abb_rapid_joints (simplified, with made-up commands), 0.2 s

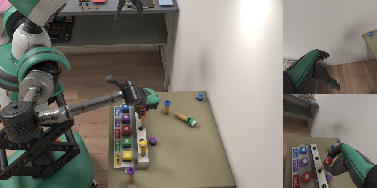R joints 83 122 -61 117 131 -60 -32, 387 -435 130, -1 14 -99, 90 43 6, 20, tips 15 28 125, 23 64 125, 5 61 126, -10 43 56, -22 42 51. L joints 135 21 -79 95 83 -98 73, 513 -17 287, 0 0 -100, -100 0 0, 96, tips 15 12 123, 21 -106 124, 4 -106 125, -13 -107 122, -28 -104 102. Torso joints 130. Base. Camera 27 -1178 960, 32 67 -67, 91 -42 1
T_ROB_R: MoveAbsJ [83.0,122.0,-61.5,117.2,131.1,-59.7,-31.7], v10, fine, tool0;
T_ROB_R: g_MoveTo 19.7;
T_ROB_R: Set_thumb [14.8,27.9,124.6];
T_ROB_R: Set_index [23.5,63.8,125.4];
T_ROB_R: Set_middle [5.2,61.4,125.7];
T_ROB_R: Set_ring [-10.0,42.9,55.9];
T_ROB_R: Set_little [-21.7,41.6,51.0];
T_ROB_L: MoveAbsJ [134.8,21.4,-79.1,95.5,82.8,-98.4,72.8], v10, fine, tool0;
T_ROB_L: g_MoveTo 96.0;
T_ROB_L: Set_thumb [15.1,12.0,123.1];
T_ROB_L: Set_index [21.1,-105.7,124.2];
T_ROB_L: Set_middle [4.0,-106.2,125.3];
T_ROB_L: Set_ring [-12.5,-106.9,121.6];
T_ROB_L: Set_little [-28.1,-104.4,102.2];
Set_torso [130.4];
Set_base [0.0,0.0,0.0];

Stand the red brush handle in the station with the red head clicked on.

T_ROB_R: MoveAbsJ [84.0,121.4,-63.2,114.4,132.9,-63.6,-37.9], v80, fine, tool0;
T_ROB_R: g_MoveTo 4.5;
T_ROB_R: Set_thumb [16.5,51.3,117.2];
T_ROB_R: Set_index [21.8,52.5,122.0];
T_ROB_R: Set_middle [5.2,49.3,120.5];
T_ROB_R: Set_ring [-10.1,43.1,55.8];
T_ROB_R: Set_little [-21.1,40.8,51.7];
Set_base [0.1,0.0,0.0];
